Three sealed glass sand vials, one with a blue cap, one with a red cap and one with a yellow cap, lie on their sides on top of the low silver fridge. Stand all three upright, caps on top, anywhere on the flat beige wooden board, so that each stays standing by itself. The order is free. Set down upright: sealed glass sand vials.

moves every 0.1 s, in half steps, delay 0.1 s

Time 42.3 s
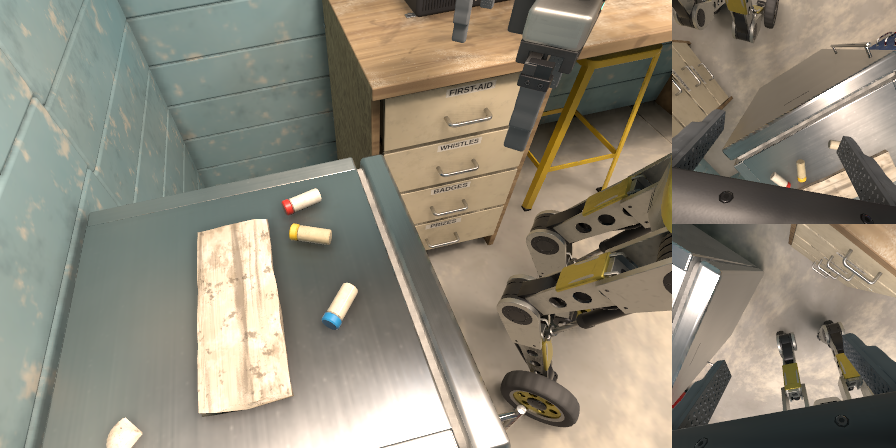C551 R548586416500600500553500585110e600541466 L547575343500600500447500415110e577531278

hold
L498500501
L491498499504494498500
L478496499509484496500
L463496494517476493500
L449498491522466491500
L435504486525458487500
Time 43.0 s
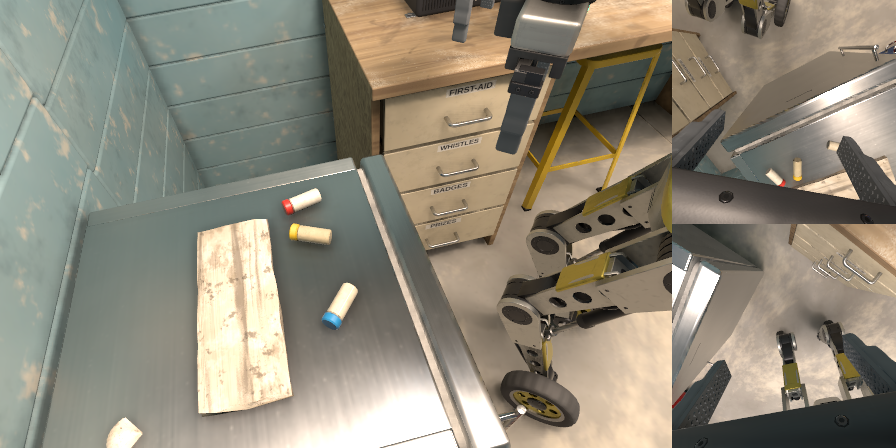C551 R548586417500600500553500585110e600541466 L540574342504599511462512408110e575536277

L422512481528450484500e479554485
L412522472528444479500e472566486
L407538466526440474500e468568492
L406556462522438469500e466568497
L407576461517438464500e461566506
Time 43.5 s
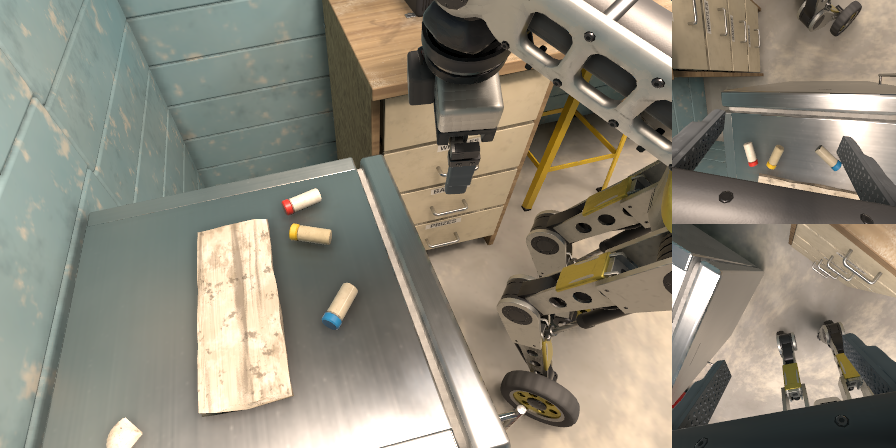C551 R548585416500600500553500585110e600541466 L517582335511591539517537409110e568552274

L414592461512440462500e461566510
L423604463507442460500e459562515
L435606469501446461500
L446608475495452463500
L458606479490458467500e463546526
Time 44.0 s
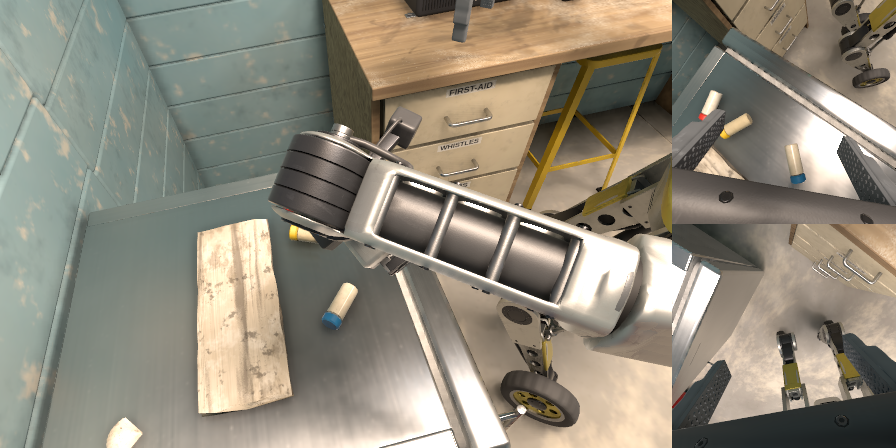C551 R548585416500600500553500585110e600541466 L498608326519583552570525433110e557568279

L469596483487464471500e468534527
L477578486487472475500e472526527
L482562488488478481500e475518524
L487546490490484487500e484514518
L493528494492488492500e489506509
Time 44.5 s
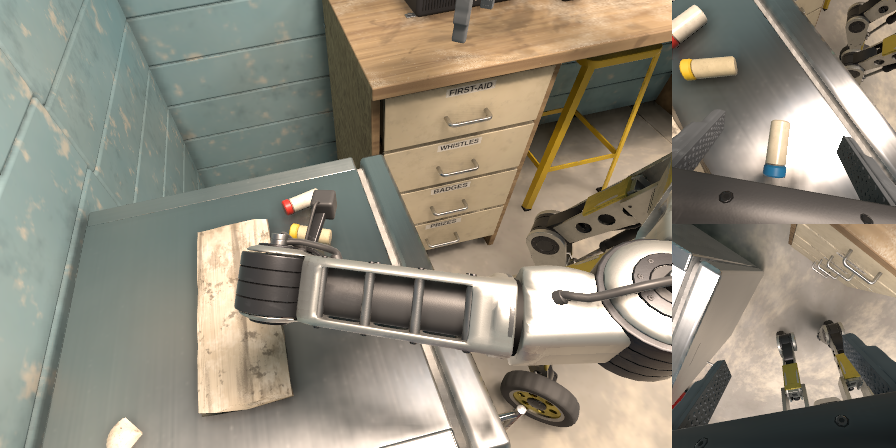C551 R548586417500600500553500584110e600541466 L492627322525583549587504451110e550575286

L498514496496494495500
hold
L500500500
hold
hold
L500514500500500500460
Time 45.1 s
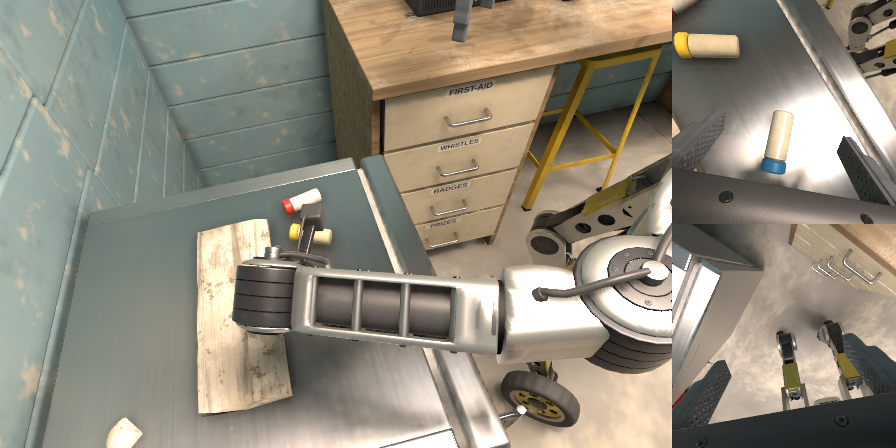C551 R548585417500600500553500585110e600541466 L492630322525584548589500454110e549576286

L497530499500500500460
L497538499500502500460
L497538499500500500474
L499532498
L499524498
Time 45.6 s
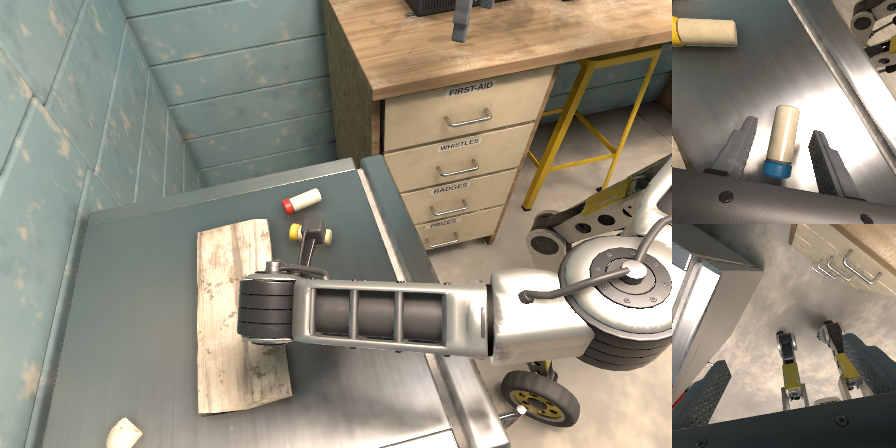C551 R548586416500600500553500585110e600541466 L491638321525584548589500454048e548579288

L500512500
L500504500
hold
L499500498498500501460
L500500500500500500460
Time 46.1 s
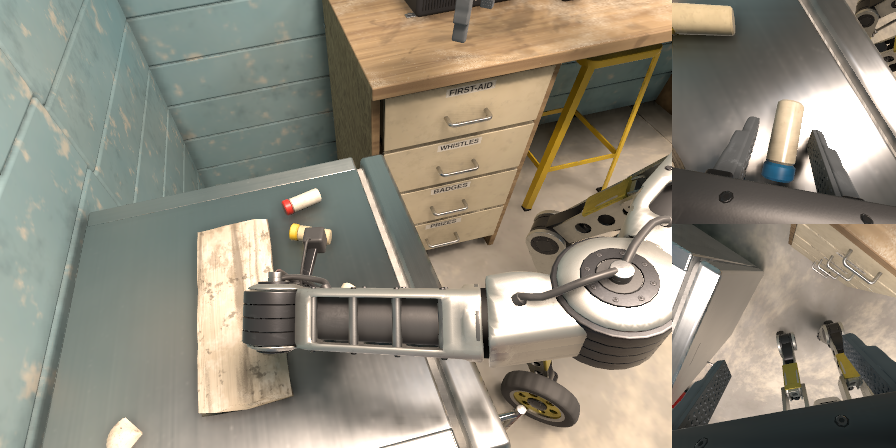C551 R548586416500600500553500585110e600541466 L491640321525584548589500454048e548579288

L500500500500500500460
L500500500500500500476
hold
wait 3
L499488498493500503500
L497476497485498506500
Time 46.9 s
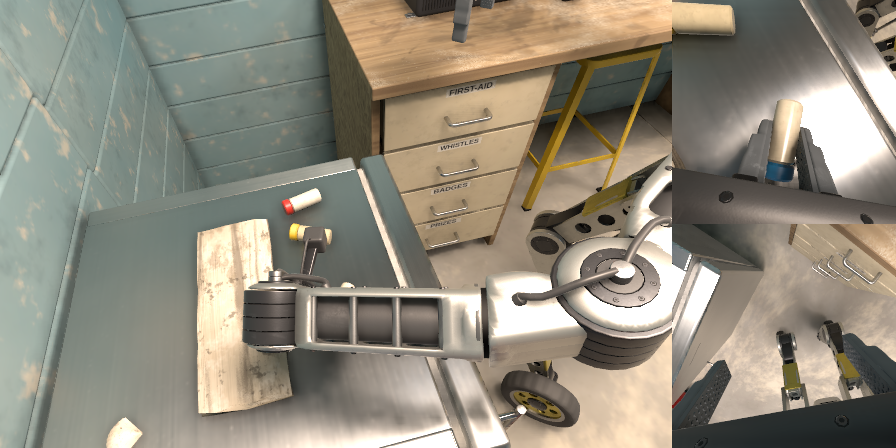C551 R548586416500600500553500585110e600541466 L491639321525585546589500454024e548578288

L493468494475496508500
L488470492470496511500
L484472487466496512500
L481474486464494513500
L480476483464494513500
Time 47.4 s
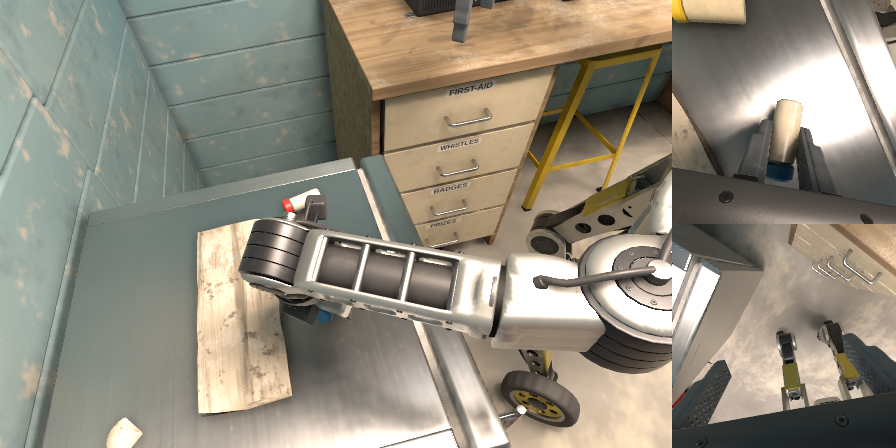C551 R548586416500600500553500585110e600541466 L487631318513597519591496459024e549574286

L477480482464496513500
L474484480464496513500
L472486479464494513500
L471488478464494513500
L470488476464496513500
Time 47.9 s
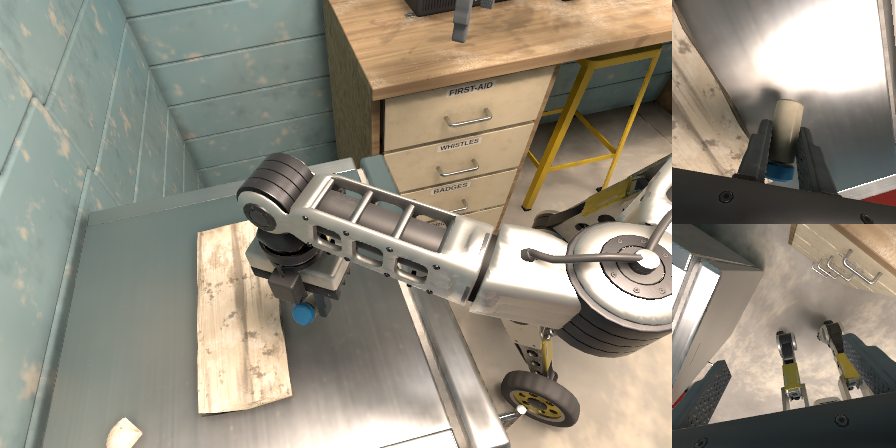C551 R548586416500600500553500585110e600541466 L480627312501599486593494465024e546575290

L470492476464496513500
L470494476464494513500
L468496477464494513500
L468496477464496513500
L470500476464496513500
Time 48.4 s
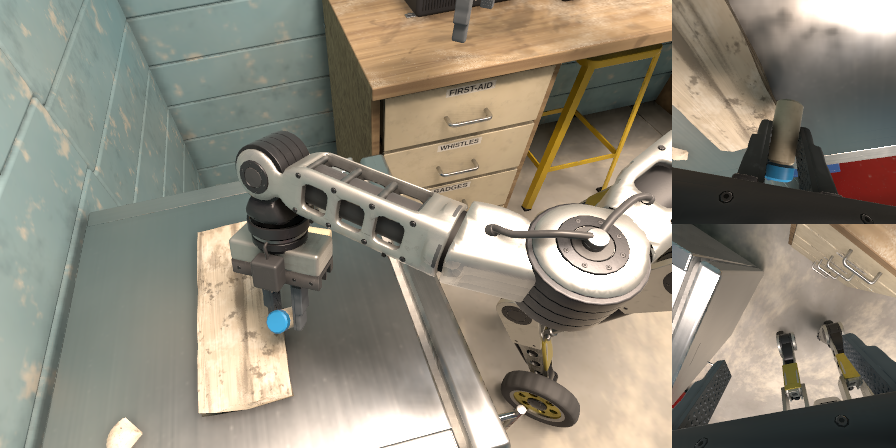C551 R548586416500600500553500585110e600541466 L473625307492590458595494470024e541576296

L473502477464496513500
L474504479465494515500
L474506480465494515500
L478508483464496513500
L481508486466496512500
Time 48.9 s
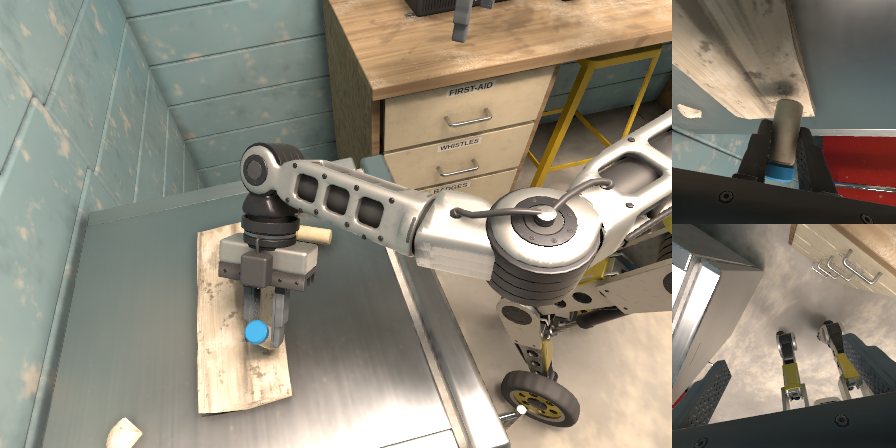C551 R548586416500600500553500585110e600541466 L466627301485571431597498476024e537580304

L484510487470496511500
L486512488475496508500
L492514492485498506500e493502518
L496514495e492498512
L497510499e496496506
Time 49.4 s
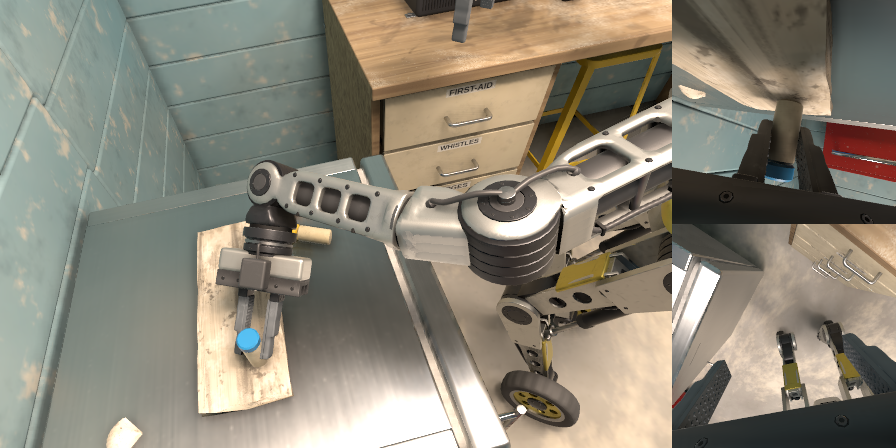C551 R548585416500600500553500585110e600541466 L463630298482555419598500479024e534582310

hold
hold
hold
L500504500502500499524
hold
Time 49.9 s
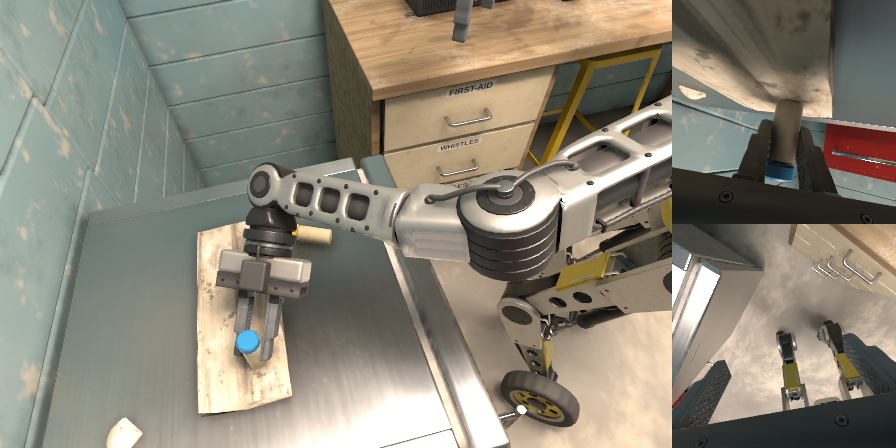C551 R548586417500600500553500585110e600541466 L463630298483556419598500479038e534581311

hold
L500500500500500500500
hold
hold
L503476512
L506452525500498500500
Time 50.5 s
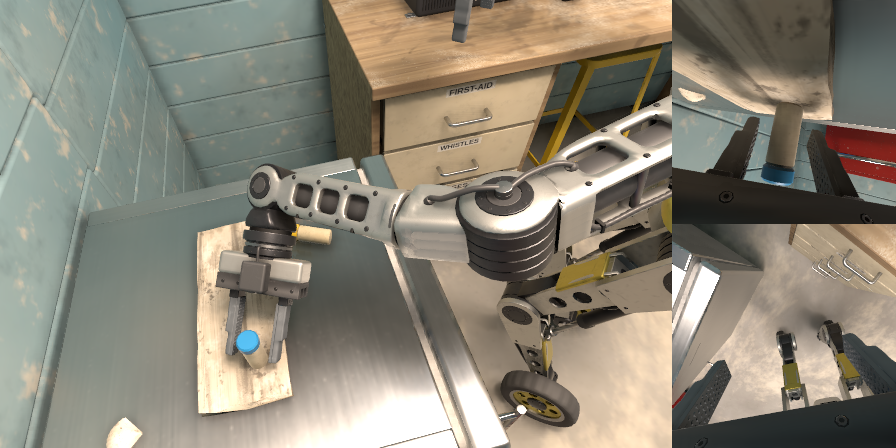C551 R548586416500600500553500585110e600541466 L463627300483556419598500479048e534581310

L511442537504486505500
L514448542509474507500e485468530
L512456545512466508500e482464545
L514464544513464510500e483470546
L515474546511464511500e484478550
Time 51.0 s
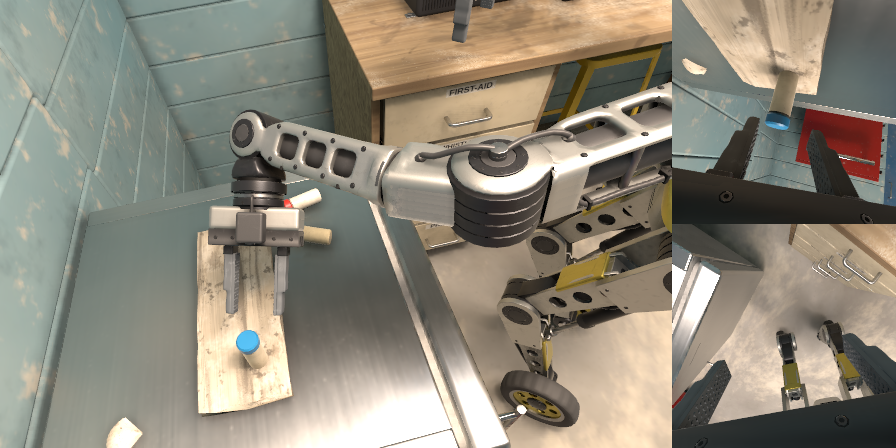C551 R548585416500600500553500585110e600541466 L466616310497562421600507502048e530574318

L515478546511466511500
L516484548512466508500
L518492547512466508500
L518498547513466510500e490484543
L518500547511466511494e494480542
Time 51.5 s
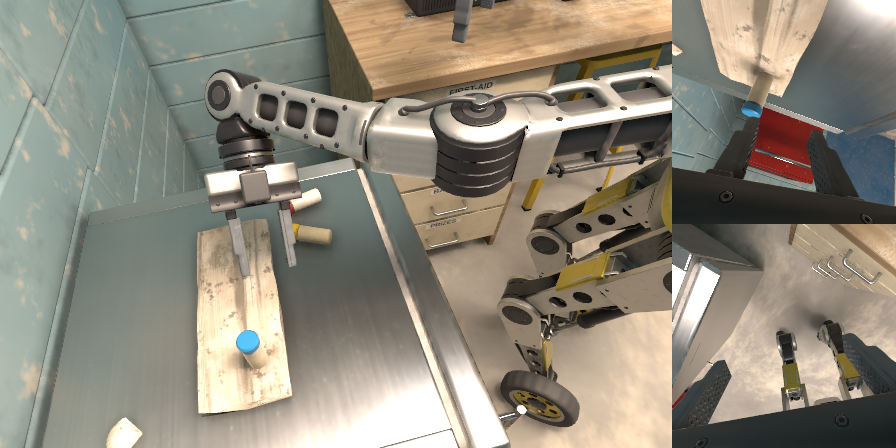C551 R548586417500600500553500584110e600541466 L471613324517571432592514537048e528570331

L516504548511466511500e496484543
Re502496499 L517510549513466510500e498490542
L518516547513466510500e499498533
Re500504500 L517516545513466510500e501500528
L517520545513466510500
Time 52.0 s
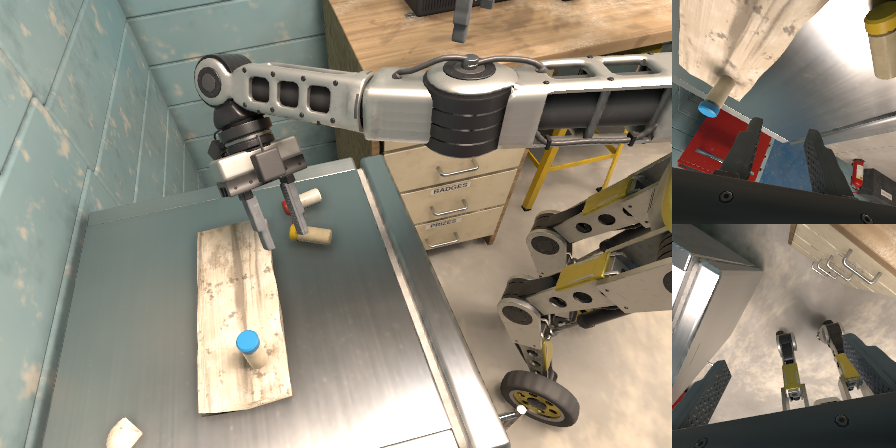C551 R548586416500600500553500585110e600541466 L475616336529580447574516566042e527568340

L516522543513466510500
L515526541512466508500
L514528538512464508500
L511528537513464510500
L512530534513466510500
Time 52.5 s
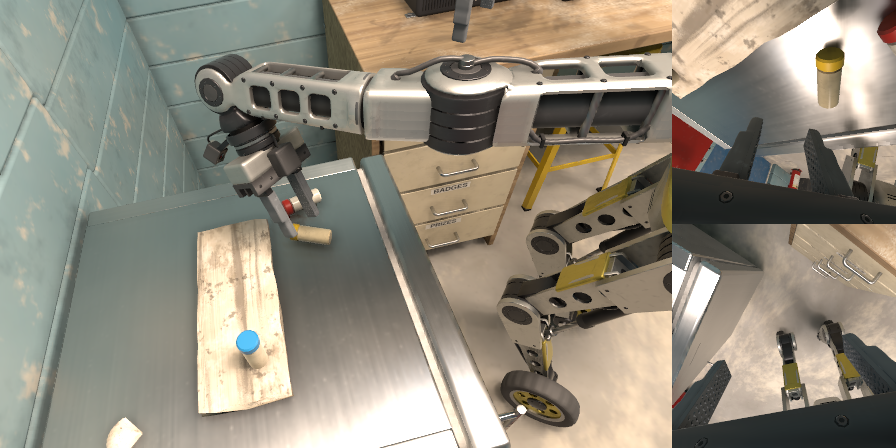C551 R548586417500600500553500585110e600541466 L479623347536588468548513587042e527570341

L511530530513466510500
L507530527511466511500
L505526522510470509500
L504520516509476507500
L503512507
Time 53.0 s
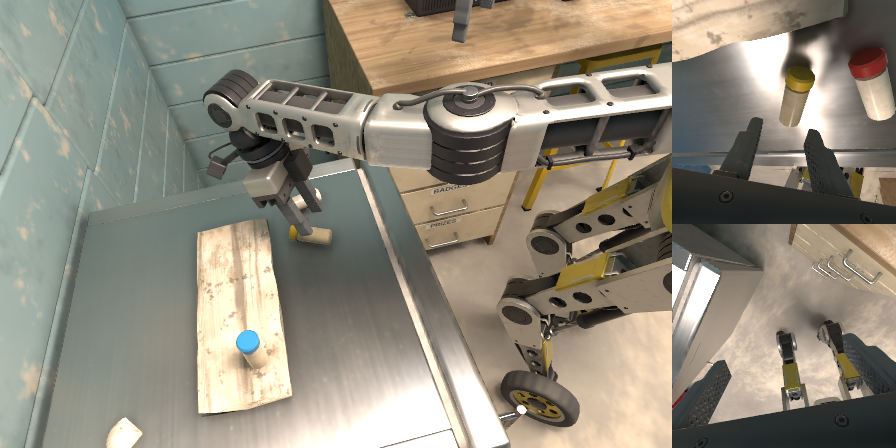C551 R548586416500600500553500585110e600541466 L481629352535592484524508597042e528573333

L501504502503496501500
L500500500
hold
L500502500
L500514500
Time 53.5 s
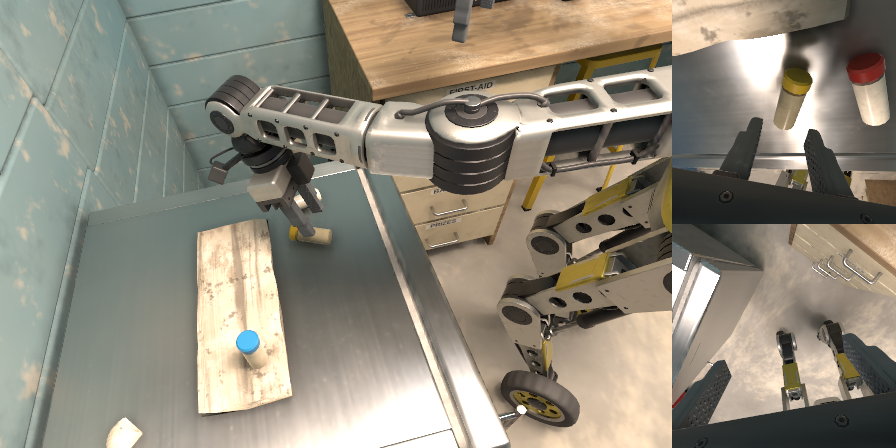C551 R548586416500600500553500585110e600541466 L481630353535593486522506597042e528574332

L500528500
L500536500
L499536498
L500530500
L500524500
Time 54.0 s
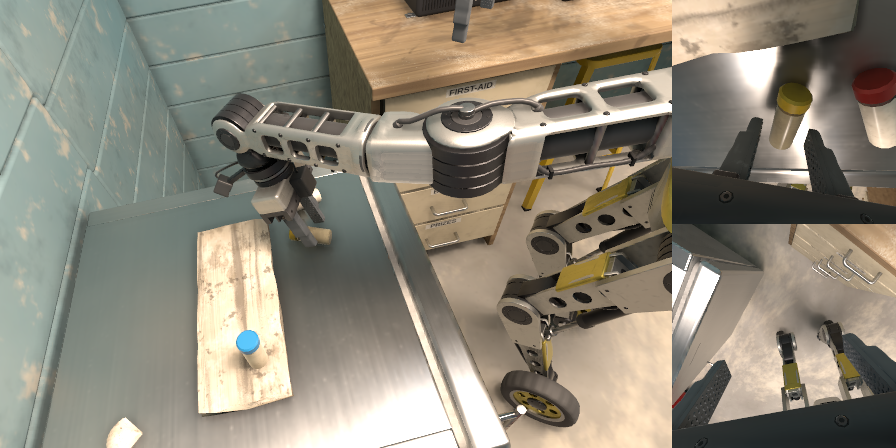C551 R548586416500600500553500585110e600541466 L481639353535593486522507597042e528577334

L500514500
hold
hold
L500500500498500501460
L500500500500500500460
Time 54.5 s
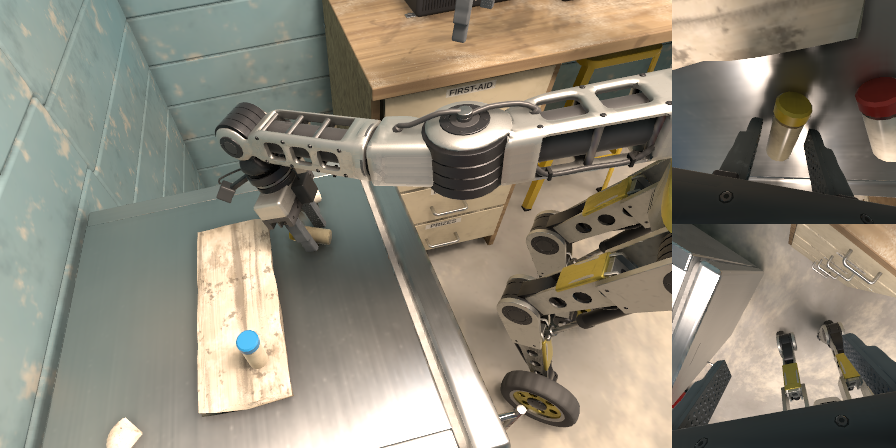C551 R548586416500600500553500585110e600541466 L481640353535593485522507597025e528578334

L498498501500500500463
hold
L500500500
hold
hold
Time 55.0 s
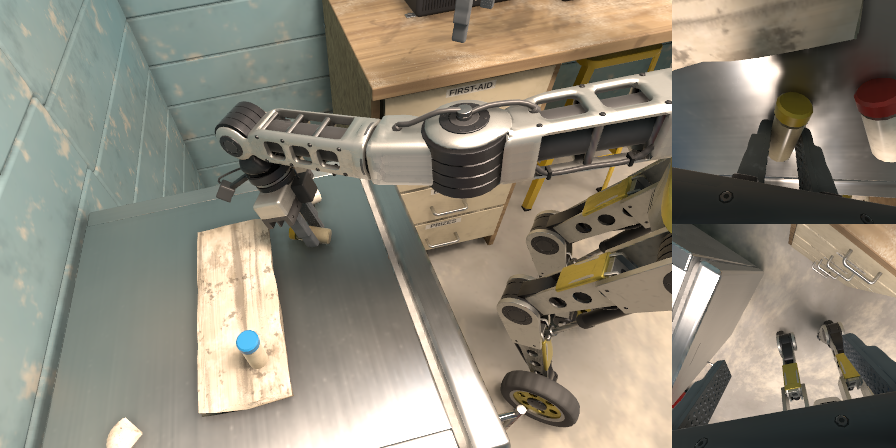C551 R548586416500600500553500585110e600541466 L481640353535593485522507597024e528578334

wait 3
L497488499499496507500
L497476497495492515500
L494472496495488524500
L491474495493484529500
L487476490493484534500
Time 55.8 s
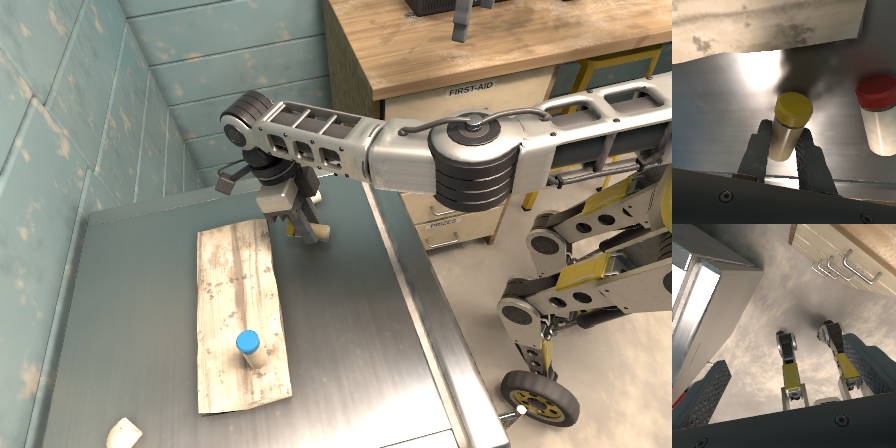C551 R548586416500600500553500585110e600541466 L479635352521596484512514598024e529575323

L484478487491484534500
L481480486491482534500
L479482485490482533500
L478484483490484533500
L477486482491484534500
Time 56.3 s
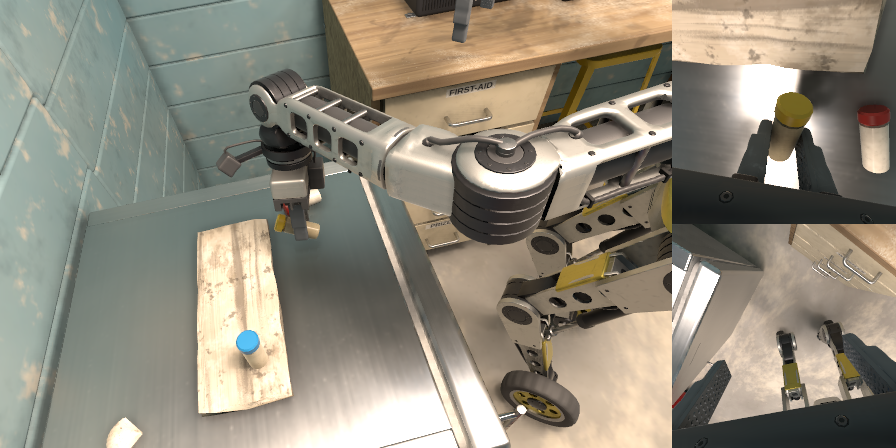C551 R548586416500600500553500585110e600541466 L474630348493597476491523597024e532572313

L476488480491484534500
L474490479491482534500
L474492479491482534500
L473494477491484534500
L473496477491484534500
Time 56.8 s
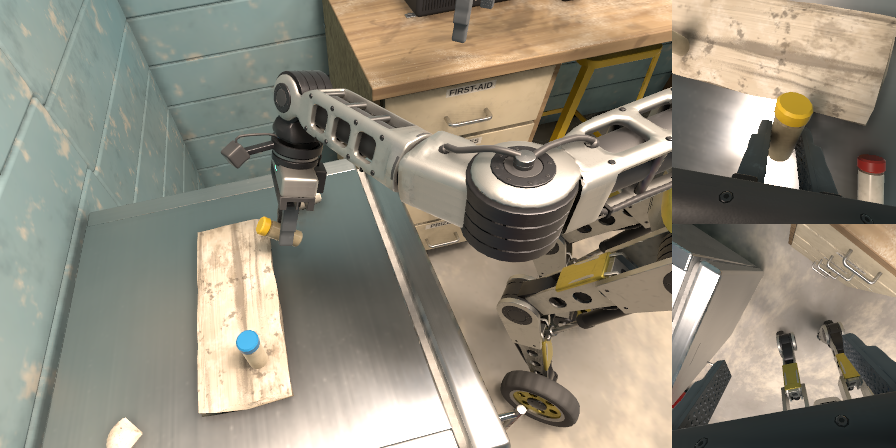C551 R548586416500600500553500585110e600541466 L467627342468588465468525592024e534572308

L474496479490482533500
L474498479492482532500
L474500479491484534500
L474502479491484534500
L477502482491484534500
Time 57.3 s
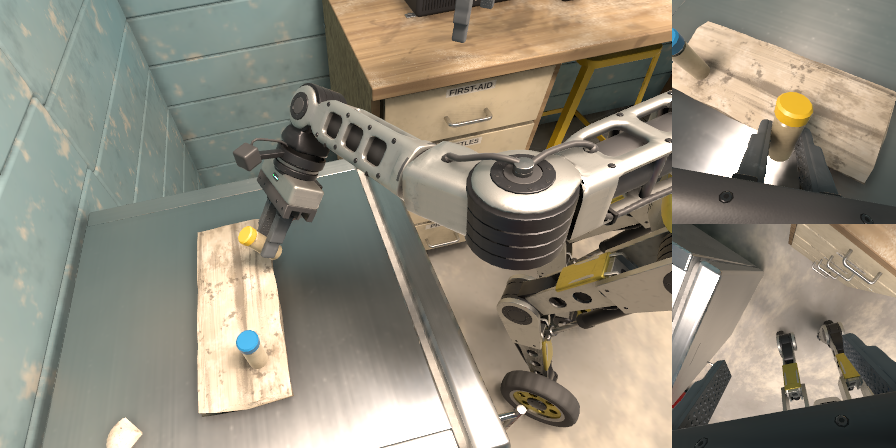C551 R548586416500600500553500585110e600541466 L460627336450572452448519583024e534574309

L477502482491484534500
L480504483491484534500
L482506484491482534500
L483508486490482533500
L486508487491484530500e491512530
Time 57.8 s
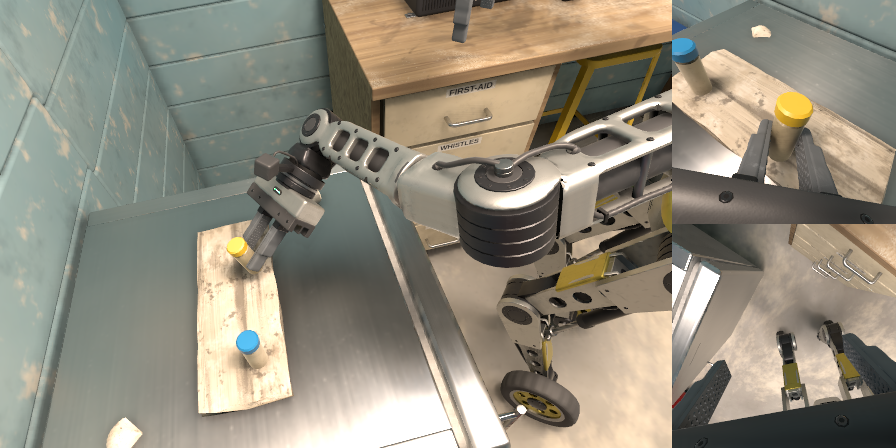C551 R548586416500600500553500585110e600541466 L456628332440552439432508573024e532578314

L489510489492488527500e491508530
L492512492496492517500e495504519
L496516495e497502512
L497510497500500500500
hold
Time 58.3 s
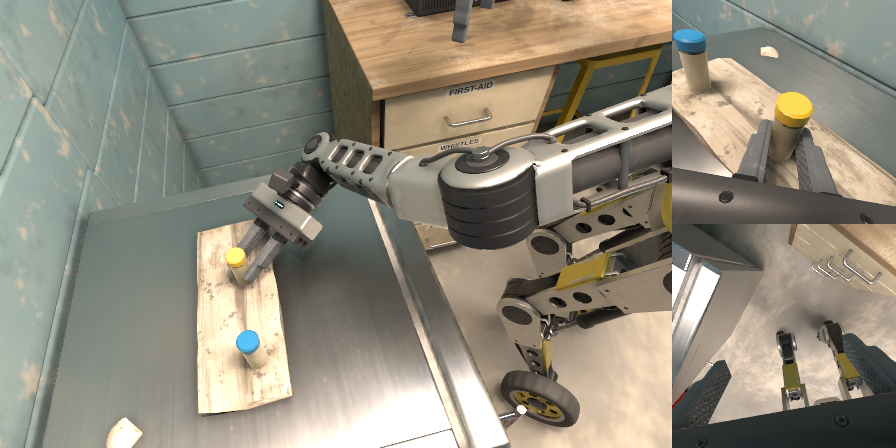C551 R548586417500600500553500585110e600541466 L453631330438539432426500567024e531579318

hold
hold
L500502500500500500524
hold
L500500500
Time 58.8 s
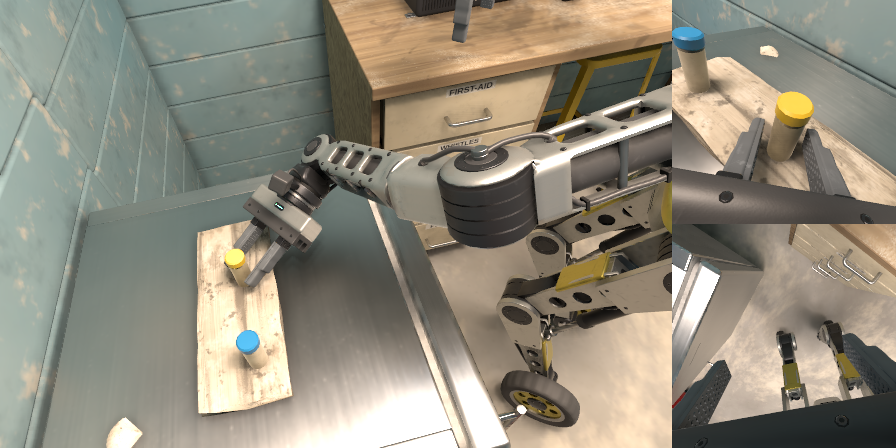C551 R548586416500600500553500585110e600541466 L453631330438539432426500568048e531579318

hold
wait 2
L510486513501500497500
L523474527504500494500
L526472535512504486500
L526480535518506477500
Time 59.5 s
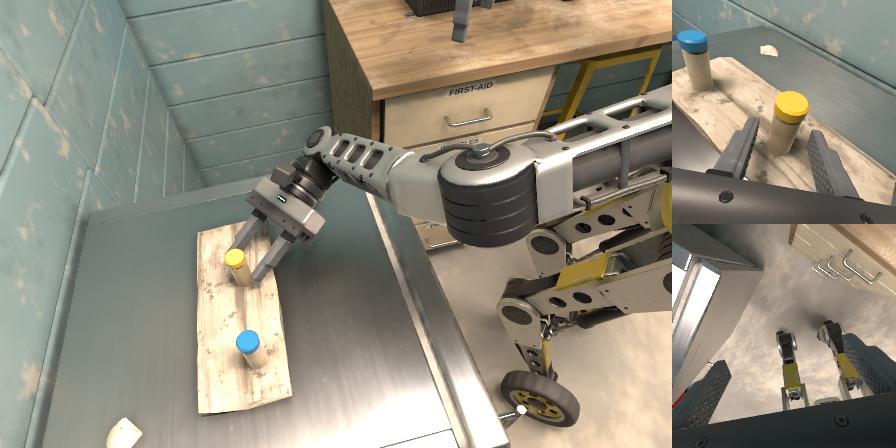C551 R548586417500600500553500585110e600541466 L457627335439545435427501569048e531577317

L524484536521506472500
L523486538522506471500
L522490541522508471500
L522494541522508471500
L520496542522508471500
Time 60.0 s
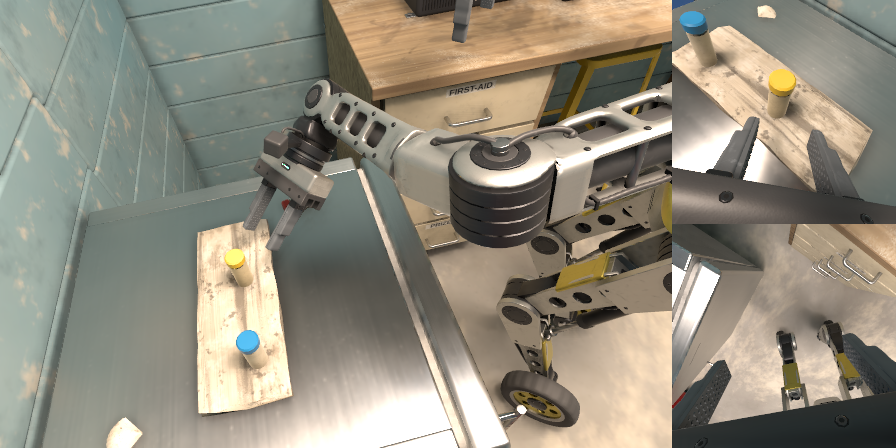C551 R548586416500600500553500585110e600541466 L462624344449569448432505573048e531573314

L520498542522508471500
L520502542522506471500
L518504542522506471500
L517504540522508471500
L516506539522508471500
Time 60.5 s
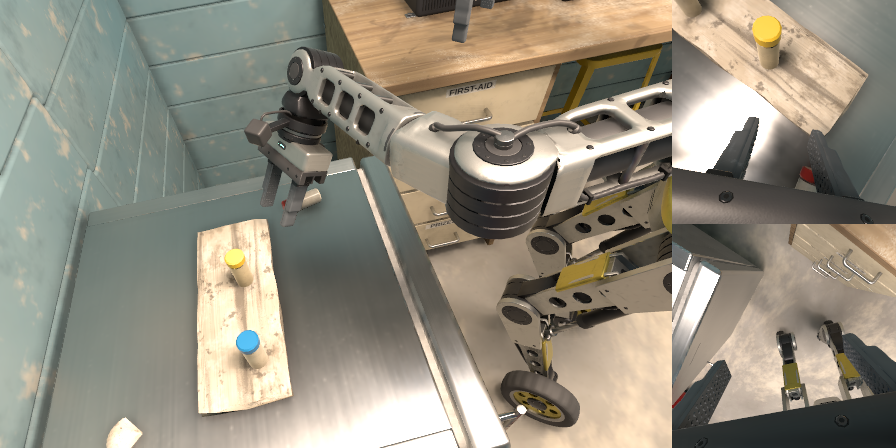C551 R548586416500600500553500585110e600541466 L467624355467589468439506579048e530572317

L516508537522506471500
L516510537522508471500
L515512535521508472500
L514512533521508472500
L513512531522506471500
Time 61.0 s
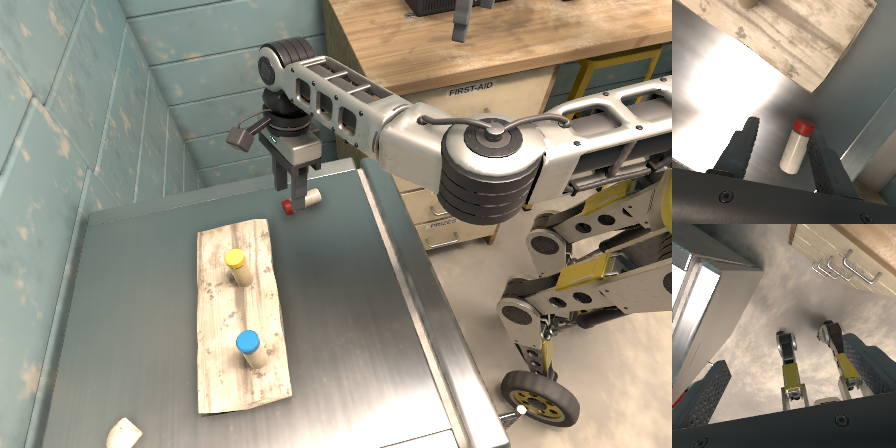C551 R548586416500600500553500585110e600541466 L471627365491599488446505584048e529573323

L513512529522506471500
L511512526522508471500
L509510522521508472500
L507510517518506475500
L507508512514504481500
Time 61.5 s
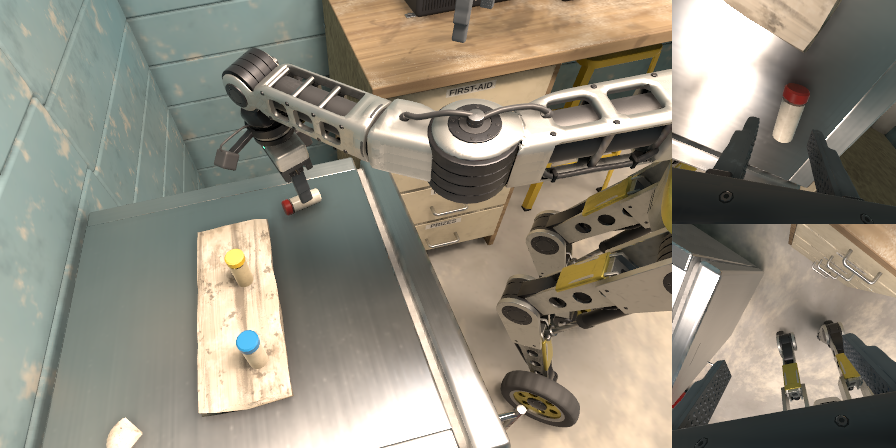C551 R548586416500600500553500585110e600541466 L474630372520598509453501588048e528575334

L505504507509502490500
hold
hold
hold
L497514499
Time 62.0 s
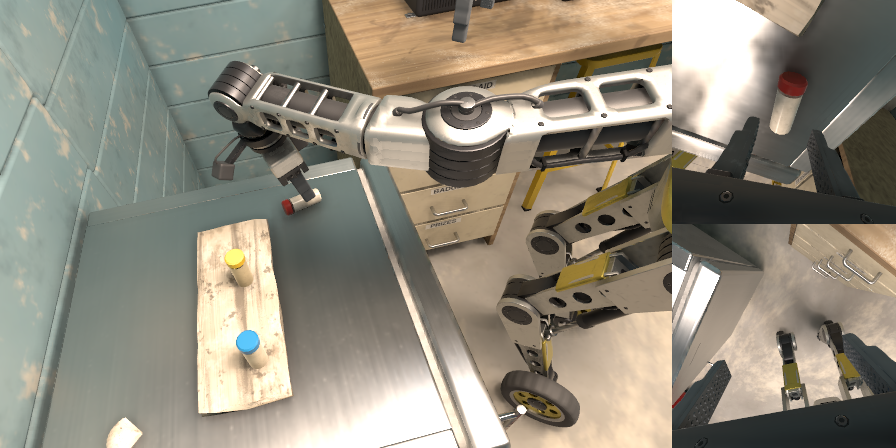C551 R548586416500600500553500585110e600541466 L475630373524596513454500589048e528576336

L497528499
L500538500
L500536500
L500530500
L500524500
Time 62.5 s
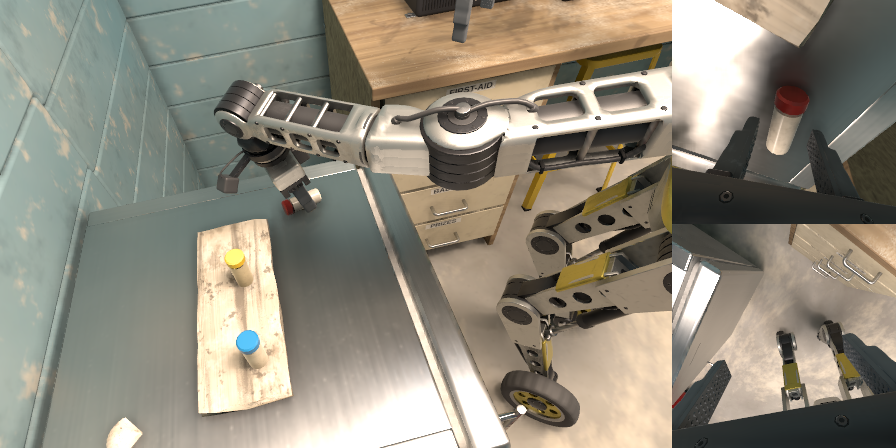C551 R548586416500600500553500585110e600541466 L475639373524596513454500589048e528579338

L500514500
hold
hold
L500500500500500500460
L500500500500500500460
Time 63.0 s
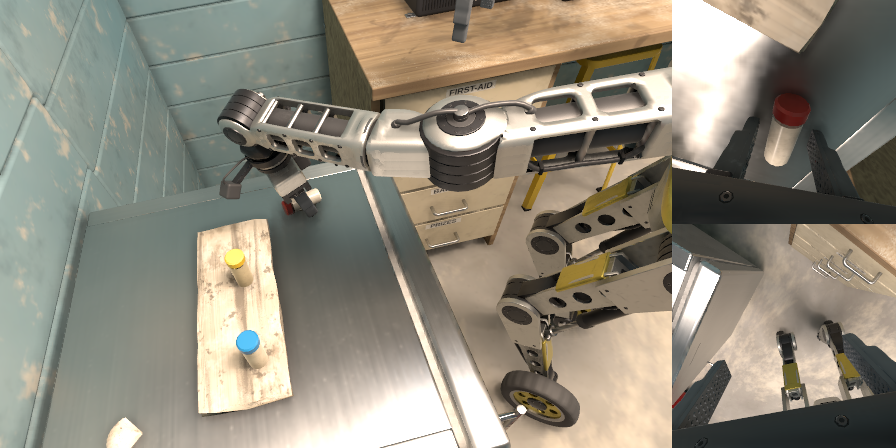C551 R548586416500600500553500585110e600541466 L475640373524596513454500589034e528580339

L500500500500500500466
hold
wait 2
L497488497496500506500
L496476495490498513500
L493470494484496520500
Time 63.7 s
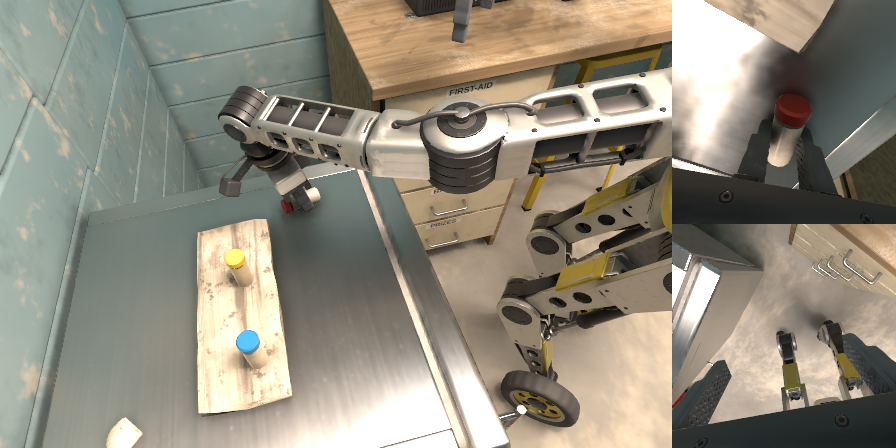C551 R548586416500600500553500585110e600541466 L474638372520598510454501589024e528579335

L490472491480494526500
L485474489480494530500
L483476486480496530500
L480476483478496531500
L477480482478494531500e499478487
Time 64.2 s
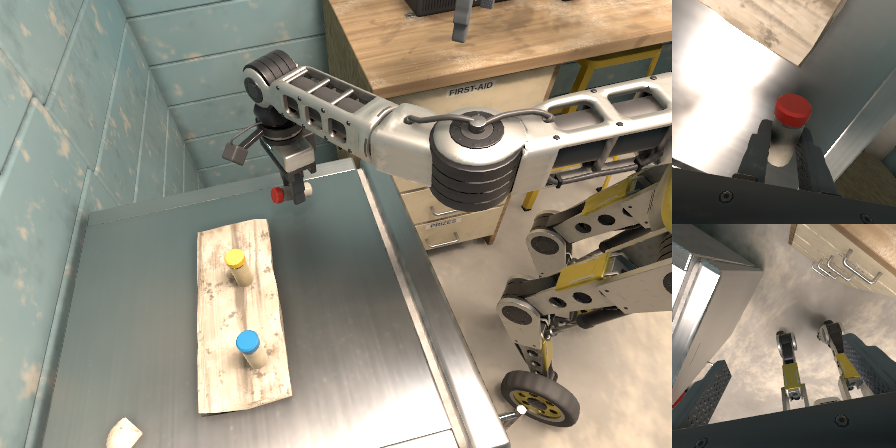C551 R548586416500600500553500585110e600541466 L470631369491599489448504585024e528575326

L474482480478494531500
L474486479478496531500
L473488477478496531500
L471490478478494531500
L471490478478494531500
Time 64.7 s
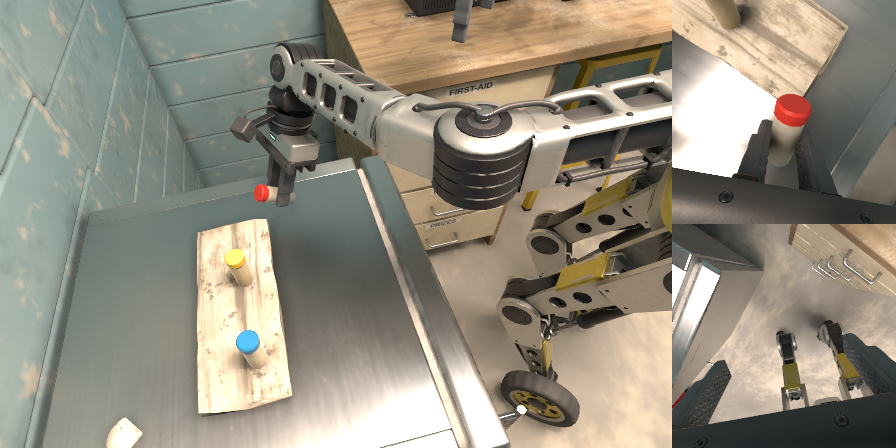C551 R548586416500600500553500585110e600541466 L463627363465588469443506582024e528572325

L471492478478496531500
L470494476478494531500
L473498477478494531500
L473500477478494531500
L474500479478496531500
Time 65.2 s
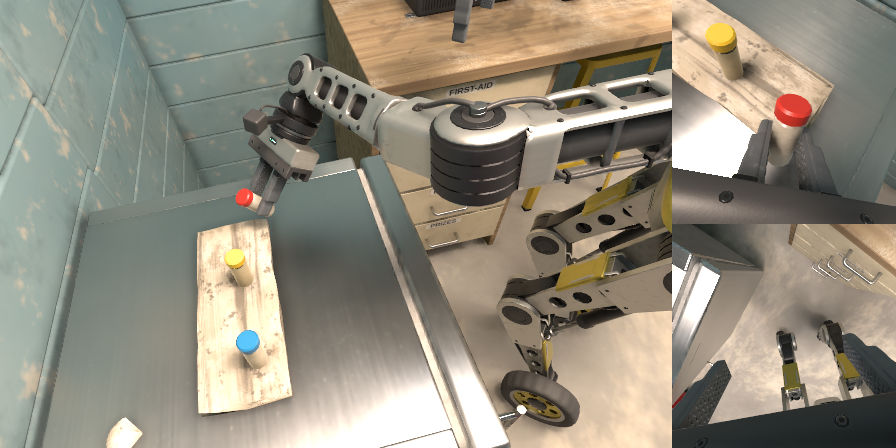C551 R548586416500600500553500585110e600541466 L456626357446570453438505578024e528573327

L474502479478496531500
L476504480478494529500
L480506483478494529500
L483506486478494531500e502512530
L486508487481496528500e498512536
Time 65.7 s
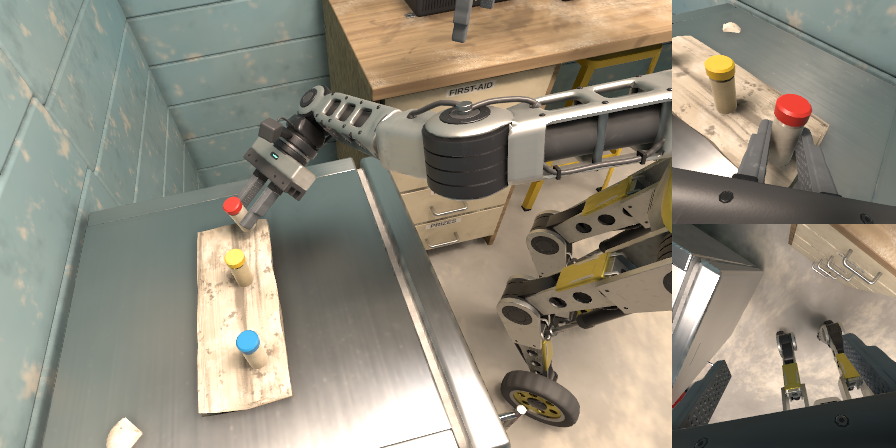C551 R548585416500600500553500585110e600541466 L450628352433542438433502574024e528577333

L486508488484496524500e500510535
L492512492491498515500e500506526
L494512496e500504515
L497508497500500500500e501500506
L499506498
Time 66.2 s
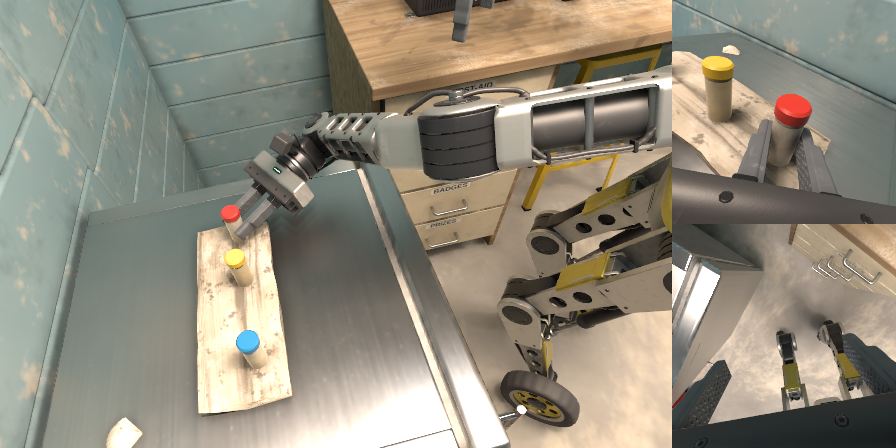C551 R548586416500600500553500585110e600541466 L447630350430529435432500573024e528579339

hold
hold
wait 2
L500500500500500500524
hold
hold
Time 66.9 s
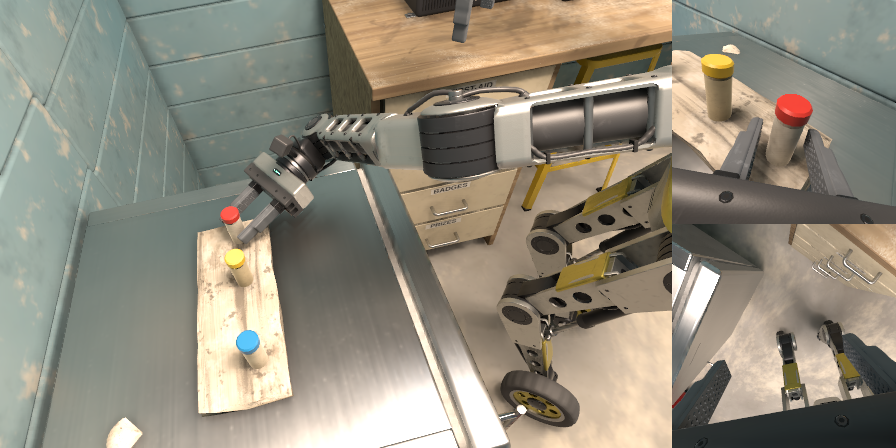C551 R548586416500600500553500585110e600541466 L447630350430529435432500573048e528579339

hold
L507494506
L519484514
L534468523
L548452525
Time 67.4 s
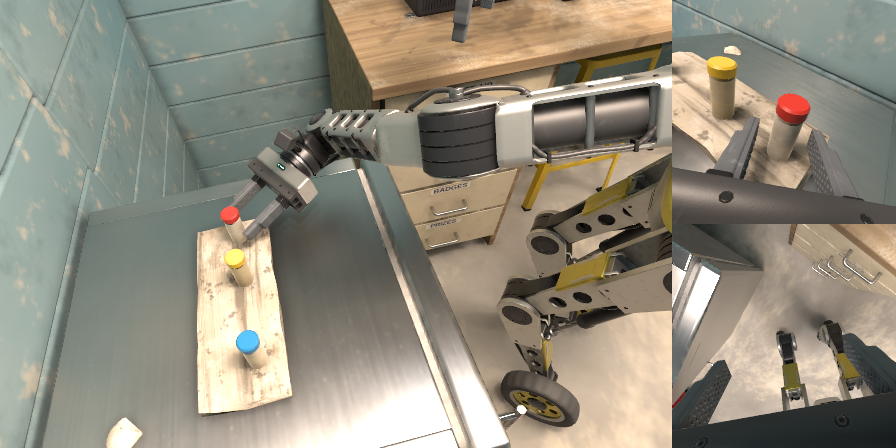C551 R548586416500600500553500585110e600541466 L453626354430529435432500573048e528576338

L558440523500500500540
L561434515500498500540e497446477
L554440510500498500540e501448482
L540452507499498498522e501464491
L526472504
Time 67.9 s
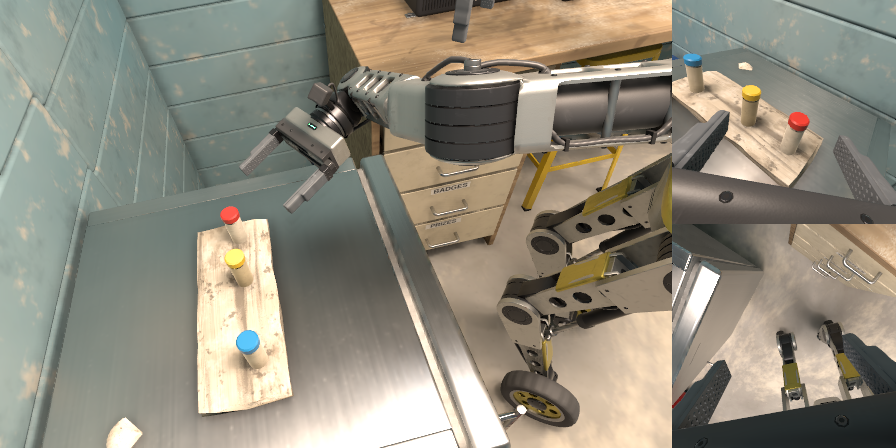C551 R548586416500600500553500585110e600541466 L466611357430529435432500573110e527565332

L512488502
L503498501
hold
hold
hold
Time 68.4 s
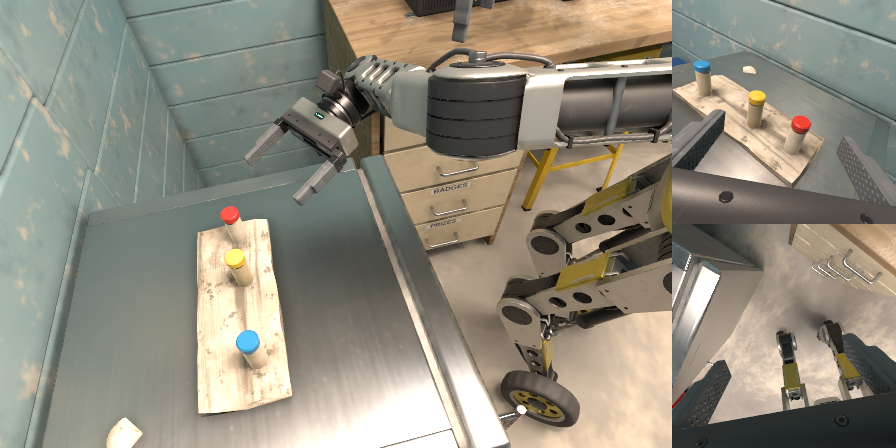C551 R548586416500600500553500585110e600541466 L467610358431529434431500573110e527564332

hold
hold
hold
hold
hold
